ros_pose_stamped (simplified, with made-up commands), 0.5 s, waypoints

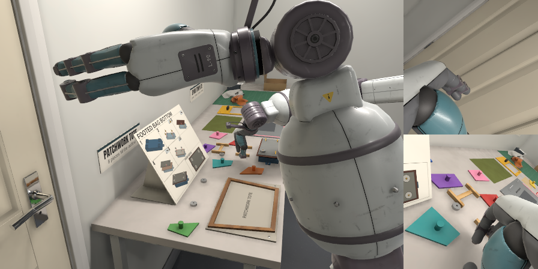R 776 -458 72, 0 -1 -100, 35 -94 0, 19, tips 24 30 133, 25 86 136, 9 54 93. L 839 366 588, 89 -45 -9, -43 -88 19, 119, tips 21 14 152, 30 -130 154, 6 -130 154. Base. Camera 608 736 636, 26 -89 -36, -96 -28 -1
right_pose: {position: {x: 0.7763, y: -0.4580, z: 0.0719}, orientation: {x: 0.984, y: 0.177, z: -0.001, w: 0.002}}
right_gripper: {position: 0.0193}
right_thumb: {thumb_x: 0.0237, thumb_y: 0.0302, thumb_z: 0.1334}
right_index: {index_x: 0.0254, index_y: 0.0858, index_z: 0.1357}
right_middle: {middle_x: 0.0090, middle_y: 0.0540, middle_z: 0.0926}
left_pose: {position: {x: 0.8394, y: 0.3659, z: 0.5876}, orientation: {x: 0.731, y: -0.101, z: 0.638, w: 0.221}}
left_gripper: {position: 0.1190}
left_thumb: {thumb_x: 0.0214, thumb_y: 0.0135, thumb_z: 0.1519}
left_index: {index_x: 0.0299, index_y: -0.1296, index_z: 0.1536}
left_middle: {middle_x: 0.0058, middle_y: -0.1301, middle_z: 0.1545}
base: {forward: 0.0000, left: 0.0000, turn_left: 0.000}

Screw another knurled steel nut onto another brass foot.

right_pose: {position: {x: 0.9005, y: -0.3023, z: 0.0312}, orientation: {x: 0.996, y: 0.091, z: 0.000, w: 0.006}}
right_gripper: {position: 0.0195}
right_thumb: {thumb_x: 0.0244, thumb_y: 0.0295, thumb_z: 0.1329}
right_index: {index_x: 0.0261, index_y: 0.0855, index_z: 0.1357}
right_middle: {middle_x: 0.0090, middle_y: 0.0540, middle_z: 0.0927}
left_pose: {position: {x: 0.8390, y: 0.3659, z: 0.5877}, orientation: {x: 0.731, y: -0.101, z: 0.638, w: 0.221}}
left_thumb: {thumb_x: 0.0213, thumb_y: 0.0135, thumb_z: 0.1519}
left_index: {index_x: 0.0299, index_y: -0.1295, index_z: 0.1536}
left_middle: {middle_x: 0.0058, middle_y: -0.1300, middle_z: 0.1545}
base: {forward: -0.0001, left: -0.0001, turn_left: 0.000}
